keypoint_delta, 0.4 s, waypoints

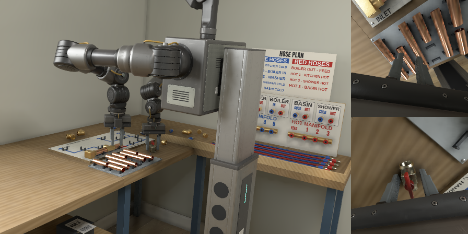R -78 533 1771, 0 100 0, -96 0 -27, 42. L -223 450 1532, 1 100 0, 96 0 27, 26. Base. Camera 542, 1 20 98, 100 -7 0

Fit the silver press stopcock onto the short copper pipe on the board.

R501506500499500499498500501 L500500500 B500500500
